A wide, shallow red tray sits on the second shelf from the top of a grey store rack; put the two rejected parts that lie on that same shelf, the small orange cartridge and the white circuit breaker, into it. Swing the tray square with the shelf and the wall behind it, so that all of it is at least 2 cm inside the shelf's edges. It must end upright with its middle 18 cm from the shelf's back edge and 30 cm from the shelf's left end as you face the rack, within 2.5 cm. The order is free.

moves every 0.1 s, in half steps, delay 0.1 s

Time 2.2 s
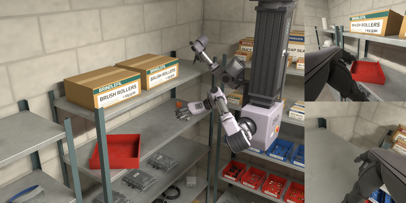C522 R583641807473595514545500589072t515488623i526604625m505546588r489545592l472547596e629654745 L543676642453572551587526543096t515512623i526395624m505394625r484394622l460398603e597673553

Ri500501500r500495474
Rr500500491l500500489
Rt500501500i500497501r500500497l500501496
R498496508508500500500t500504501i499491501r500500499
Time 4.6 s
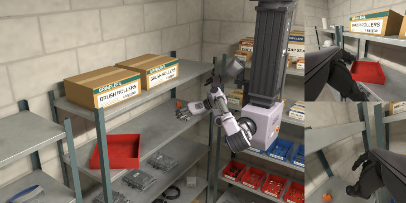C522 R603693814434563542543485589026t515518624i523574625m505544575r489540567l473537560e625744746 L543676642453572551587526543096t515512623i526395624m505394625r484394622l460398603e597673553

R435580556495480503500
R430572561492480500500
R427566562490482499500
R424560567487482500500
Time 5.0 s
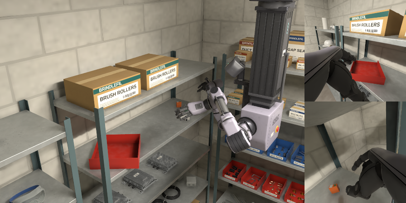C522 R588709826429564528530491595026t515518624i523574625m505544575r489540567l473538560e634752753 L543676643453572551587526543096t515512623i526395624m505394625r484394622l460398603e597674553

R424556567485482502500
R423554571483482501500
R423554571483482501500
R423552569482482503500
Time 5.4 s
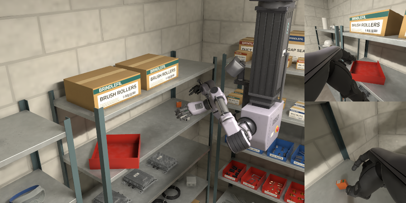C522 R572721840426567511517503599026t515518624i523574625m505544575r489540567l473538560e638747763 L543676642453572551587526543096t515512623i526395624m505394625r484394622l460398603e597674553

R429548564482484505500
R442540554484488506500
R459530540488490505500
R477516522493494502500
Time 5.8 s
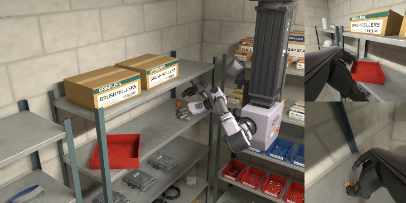C522 R560730850424564495506515599026t515518624i523574625m505544575r489540567l473538560e637738770 L543676643453572551587526543096t515512623i526395624m505394625r484394622l460398603e597674553

R491506510
hold
hold
hold
hold
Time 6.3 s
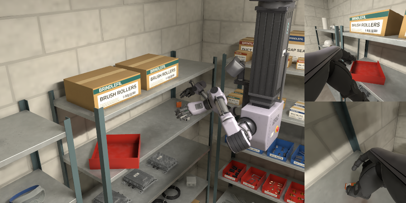C522 R559731851424564494505516599026t515518624i523574625m505544575r489540567l473538560e637736771 L543676642453572551587526543096t515512623i526395624m505394625r484394622l460398603e597673553

R498498499
R498498501
hold
hold
R488524499500496500500
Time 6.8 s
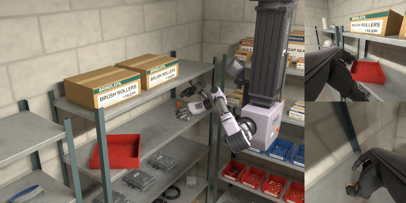C522 R558731851424564494506516599026t515518624i523574625m505544575r489540567l473538560e637736771 L543676642453572551587526543096t515512623i526395624m505394625r484394622l460398603e597673553

R478548496500494500500t500502500i500499500
R475564495500492500500t500505500i500496500
R480562496
R488554499500496500500m500500499r500500499
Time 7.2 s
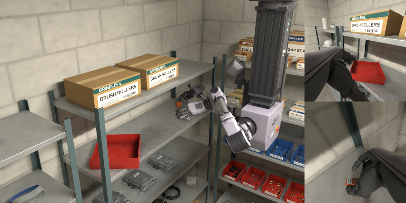C522 R554742850424564490501516599020t515522624i523571625m505544575r489540567l473538560e637738769 L543676642453572551587526543096t515512623i526395624m505394625r484394622l460398603e597673553

R494544498t501513497i499488497m500500497r500500497l500500498
R498522499t500501500i500499500m500500499r500500499l500499500
Rt500508498i499493498m500500499r500500499l500500499
Rt499494501i500506502m500500502r500500502l500500501
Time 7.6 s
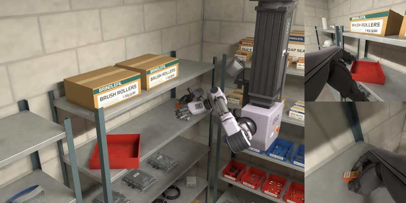C522 R553748850424564490500516599012t516528624i522565624m505544573r489540565l473537559e638740769 L543676642453572551587526543096t515512623i526395624m505394625r484394622l460398603e597673553

Rr500500501
Rm500500501
Rt500501500i500499500
Rt500505500i499494500
hold
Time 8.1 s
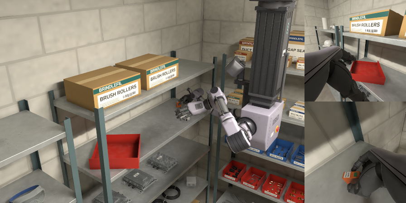C522 R553748850424564490500516599016t515525624i522568626m505544574r489540566l473538560e638740769 L543676642453572551587526543096t515512623i526395624m505394625r484394622l460398603e597673553

Rt500504500i499495500
Rt500503500i499494500
Rt500503501i499494500
Rt500503501i499494500
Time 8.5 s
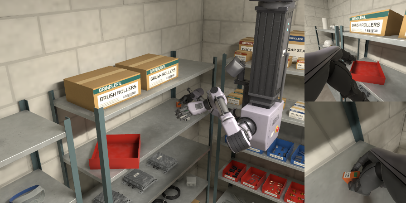C522 R553748850424564490500516599008t515530624i522561626m505544574r489540566l473538560e638740769 L543676642453572551587526543096t515512623i526395624m505394625r484394622l460398603e597673553

Rt501501500i500497499
Rt501507498i499492497m500500498r500500499l500500499
Rt501513495i499487494m500500497r500500497l500500497
R500496500t501515495i499486495m500500497
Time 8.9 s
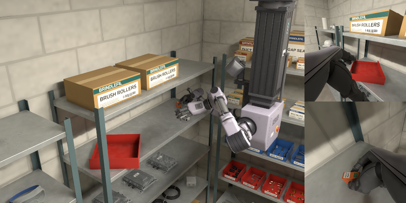C522 R553748850424564490500516599006t515530625i521559626m505544574r489540566l473538559e638740769 L543676642453572551587526543096t515512623i526395624m505394625r484394622l460398603e597673553

R500474500t502516495i499485495m500500497r500500497
R500448500i499486495m500500497r500500497l500500498
R499424502i499485494m500500497l500500498
R500414500m500500497r500500497l500500498
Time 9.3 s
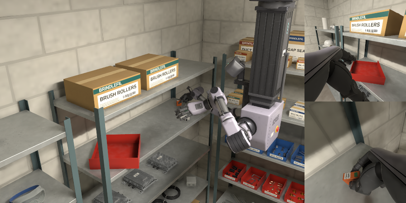C522 R553741850424564490500516599004t513532624i521558626m505544569r489540561l473538556e636736770 L543676642453572551587526543096t515512623i526395624m505394625r484394622l460398603e597673553

R500420500t505515496m500500497l500500498
R500442500t505514496m500500497r500501497l500501498
R500468500
Rm500500497r500501498l500501498
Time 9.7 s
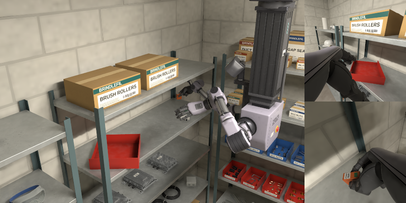C522 R553726850424564490500516599005t514531624i521558626m505544565r488541558l473538553e634729772 L543676642453572551587526543096t515512623i526395624m505394625r484394622l460398603e597674553

hold
hold
Rm500501499r500501499l500501499
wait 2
R502502501
hold
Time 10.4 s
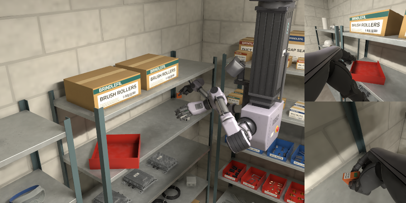C522 R553726850424564490500516599005t514531624i521558626m505545562r488542556l472540551e634729772 L543676642453572551587526543096t515512623i526395624m505394625r484394622l460398603e597673553

hold
hold
B500502501
B501507502
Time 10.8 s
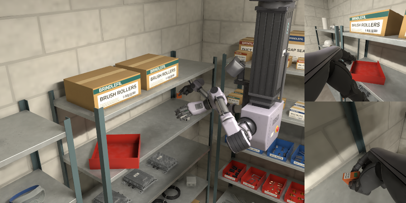C522 R553726850424564490500516599005t514531624i521558626m505545562r488542556l472540551e634729771 L543676642453572551587526543096t515512623i526395624m505394625r484394622l460398603e597673553

B501515504
B502524507
B502534509
B503541511
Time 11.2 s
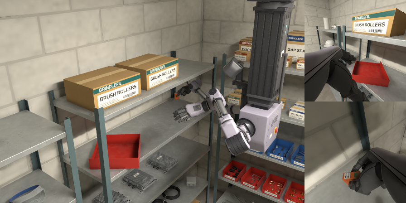C522 R544726841424564488498516599005t514531624i521558626m505545562r488542556l472540551e626729764 L537676633452572550586526544096t515512623i526395624m505394625r484394622l460398603e593673544

B503547513
B503554516
B503560517
B504564518
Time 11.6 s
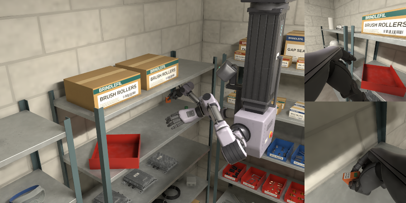C522 R524726822425564485494516599005t514531624i521558626m505545562r488542556l472540551e612729751 L526676614450572548584526548096t515512623i526395624m505394625r484394622l460398603e586674531

B504568519
B504570520
B504572520
Rt505515495r500501500 B504574521
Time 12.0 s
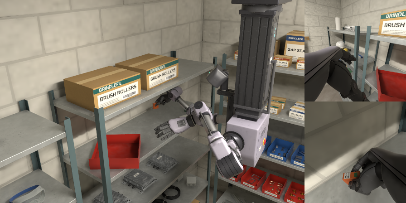C522 R497726793426565481489516598005t514531624i521558626m505545562r488542556l472540551e589729727 L510676585448572545581526552096t515512623i526395624m505394625r484394622l460398603e575674505

B504572521
B504572521
B504569519
B503565518
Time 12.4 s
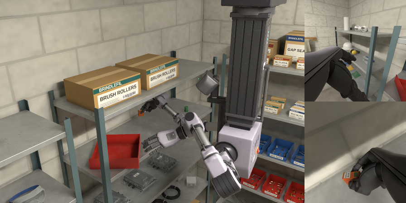C522 R469726759427564477483516597005t515531624i521558626m505545562r488543556l472540551e565729699 L495675552445572542578526557096t515512623i526395624m505394625r484394622l460398603e564674477

B503562518
B503556516
B503551514
B503544512
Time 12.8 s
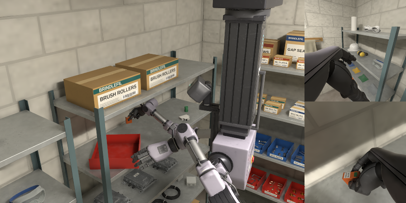C522 R446726727429564473478516596005t515531624i521558626m505545562r488543556l472540551e543729669 L483675522443572539575526561096t515512623i526395624m505394625r484394622l460398603e556674447

B503537511
B502529509
B501521506
B501513503
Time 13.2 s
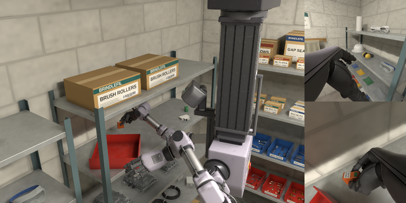C522 R436726712429564471475516596005t515531624i521558626m505545562r488543556l472540551e535729658 L478675509442572538573526563096t515512623i526395624m505394625r484394622l460398603e553674437

hold
hold
hold
hold
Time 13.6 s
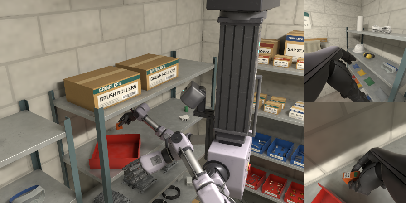C522 R435726710429564471475516596005t515531624i521558626m505545562r488543556l472540551e533729655 L477676507442572537573526563096t515512623i526395624m505394625r484394622l460398603e552674434

hold
R487496473500494500500
R474492446498486499500
R462488418498478501500
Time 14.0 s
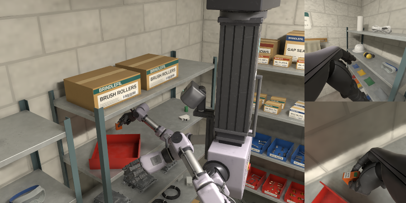C522 R432726705431564467471516594005t515531624i521558626m505545562r488543556l472540551e532728653 L477676507442572537573526563096t515512623i526395624m505394625r484394622l460398603e552673434

R459490406498474501500
R457494393498470501500
R458498396498470499500
R459504392500468500500
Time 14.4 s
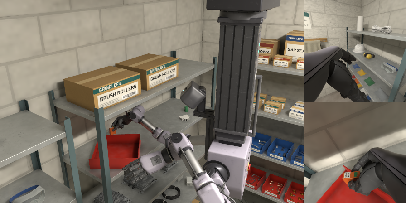C522 R425724686437563455455517587005t515531624i521558626m505545562r488543556l472540551e529727647 L477676507442572537573526563096t515512623i526395624m505394625r484394622l460398603e552673434

R462514395502468501500
R463532399502470501500
R465548406502472501500
R470572431502482501500
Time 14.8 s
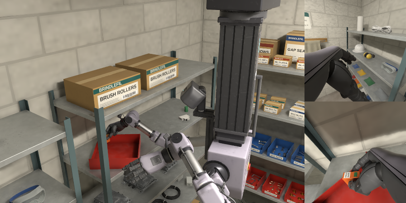C522 R416730662450564442435516574005t515531624i521558626m505545562r488543556l472540551e525726637 L477676507442572537573526563096t515512623i526395624m505394625r484394622l460398603e552673434

R476586455500492500500
R487578480
R494558492t502511497i499489496
R500530500t501504499i500496499
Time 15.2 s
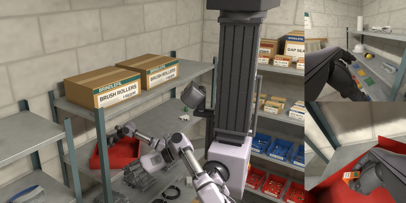C522 R413746655452564440432516572005t515531624i521558626m505545562r488543556l472540551e526731633 L477676507442572537573526563096t515512623i526395624m505394625r484394622l460398603e552673434

Rt500499500i500501500
hold
Rt500499500
Ri500501500
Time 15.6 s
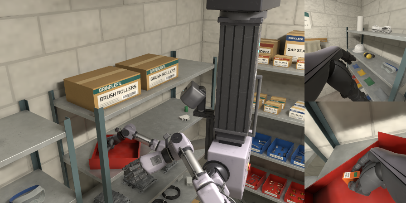C522 R413747655452564440432516572008t515529624i522560626m505545562r488543556l472540551e526732633 L477676507442572537573526563096t515512623i526395624m505394625r484394622l460398603e552673434

Rt500497500i500503500
Rt501493500i501509500m500499503r500499503l500499502
Rt501491500i501511499m500499506r500499505l500499504
Rr500499505l500499504
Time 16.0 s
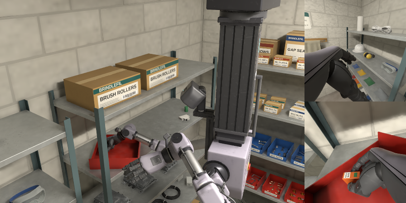C522 R413747655452564440432516572018t515523624i522567626m505544565r488542559l473539553e526732633 L477676507442572537573526563096t515512623i526395624m505394625r484394622l460398603e552673434

Rt500497500m500500506r500499505l500499505
Rt500501500i500501500m500500506r500499505l500499504
Rt500501500m500500505r500498504l500499504
hold
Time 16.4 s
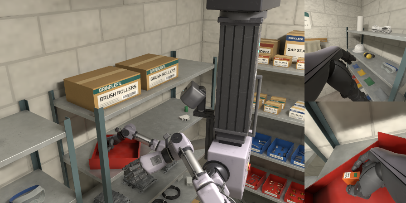C522 R413747655452564440432516572022t515521624i523572625m505544572r489541564l473538558e526732633 L477676507442572537573526563096t515512623i526395624m505394625r484394622l460398603e552673434

hold
R500472500
R503444505500502500500
R519426528497508495500
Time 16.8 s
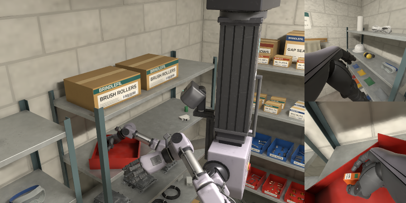C522 R413741656452564441433516572022t515521624i523571625m505544574r489540566l473537560e525730633 L477676507442572537573526563096t515512623i526395624m505394625r484394622l460398603e552673434

R538428553493518488500t499498500i500503500
R554436570490524485500t500494500i501506500
R563446575488528484500t500491500i501509500
R570458579488530484500t500489500i501510500
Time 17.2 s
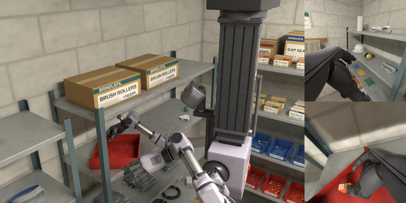C522 R423728669448565444447527580029t515516624i523577625m505544574r489540566l473537560e526727639 L477676507442572537573526563096t515512623i526395624m505394625r484394622l460398603e552674434

R575470579488534484500t500489500i501511500
R575490570486534485500t500488500i501511500
R577512563485532487500t500488500i501511500
R580530559484532489500t500488500i501511500
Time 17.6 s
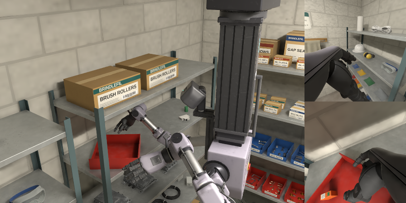C522 R437724683443565450468538587048t515504624i524589625m505544574r489540566l473537560e528729645 L477676507442572537573526563096t515512623i526395624m505394625r484394622l460398603e552674434

R585544559484534491500t500489500i501511500
R581546557486536492500
R580544561490536491500
R579532565497534491500
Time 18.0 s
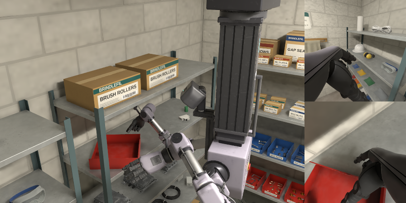C522 R456734697434565461496549587067t515491624i526602625m505544574r489540566l473537560e538742653 L477676507442572537573526563096t515512623i526395624m505394625r484394622l460398603e552674434

R581522570500532492500
R585512571503530490500
R586506567505528489500
R586504567507528490500
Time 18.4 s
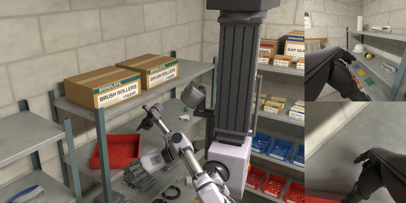C522 R474737712432569477519547586067t515491624i526602625m505544574r489540566l473537560e547748660 L477676507442572537573526563096t515512623i526395624m505394625r484394622l460398603e552674434

R588502570509528490500
R586502569509526490500
R582500568509526492500
R581500570509526492500
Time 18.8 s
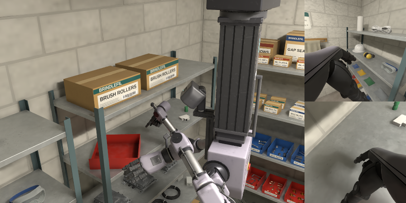C522 R492738727434575495538540583067t515491624i526602625m505544574r489540566l473537560e557750669 L477676507442572537573526563096t515512623i526395624m505394625r484394622l460398603e552674434

R585500571509526490500
R585500571509526490500
R586500569509528490500
R586500569511526493500
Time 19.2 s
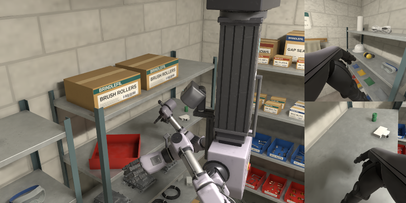C522 R510738743439578512556531576067t515491624i526602625m505544574r489540566l473537560e568750678 L477676507442572537573526563096t515512623i526395624m505394625r484394622l460398603e552674434

R586500569511526493500
R584500569511526493500
R584500569511526491500
R584500569513524491500
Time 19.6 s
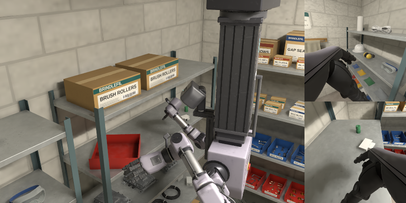C522 R528738758447580529571523567067t515491624i526602625m505544574r489540566l473537560e581748685 L477676507442572537573526563096t515512623i526395624m505394625r484394622l460398603e552674434

R586502569513524491500
R584502569512522493500
R584502567512522493500
R583500564514522494500
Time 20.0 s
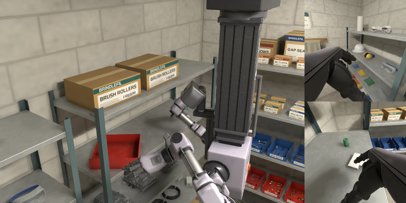C522 R544738772456579542581514557067t515491624i526602625m505544574r489540566l473537560e590746689 L477676507442572537573526563096t515512623i526395624m505394625r484394622l460398603e552674433

R575500558512520493500
R564502546510516495500
R543500531507512498500
R523500515504506499500
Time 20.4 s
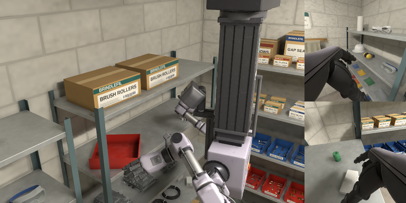C522 R560738784466577554588506546067t515491624i526602625m505544574r489540566l473537560e601742693 L477676507442572537573526563096t515512623i526395624m505394625r484394622l460398603e552674434

R507500504
hold
hold
R496522507
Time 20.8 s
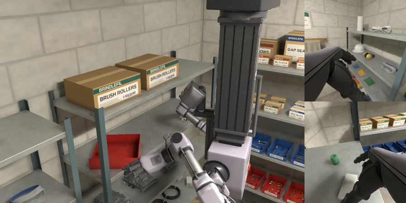C522 R561738784467577555589506546067t515491624i526602625m505544574r489540566l473537560e602742693 L477676507442572537573526563096t515512623i526395624m505394625r484394622l460398603e552673434

R492544514
R489560516
R489556516
R495550511
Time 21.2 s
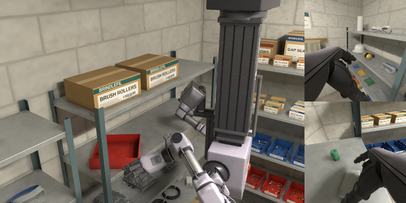C522 R560747787467577555589506546067t515491624i526602625m505544574r489540566l473537560e600744692 L477676507442572537573526563096t515512623i526395624m505394625r484394622l460398603e552673434

R498538506
R500520500
hold
hold
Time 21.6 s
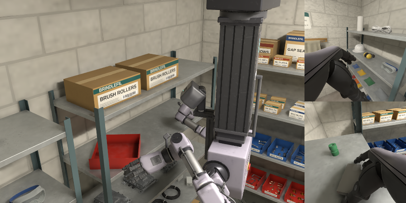C522 R559753788467577555589506546067t515491624i526602625m505544574r489540566l473537560e599747690 L477676507442572537573526563096t515512623i526395624m505394625r484394622l460398603e552673434

Rm500500501
Rt500503500i500498500
Rt500507500i499494500
Rt500510500i499491500
Rt500510500i499490500
Ri499490500
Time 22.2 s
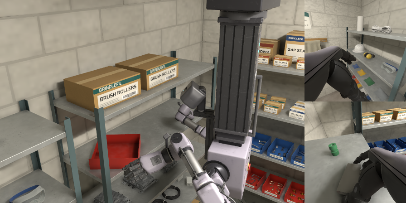C522 R559753788467577555589506546054t515500624i525594626m505544574r489540566l473537560e599747690 L477676507442572537573526563096t515512623i526395624m505394625r484394622l460398603e552673434

Ri500499500
Rt501520500i499484500m500500498r500500499l500500499
Rt502537497i497467497m500500497r500500497l500500497
R500496500t503548491i496454491
R495476496498498499500m500500497r500500497
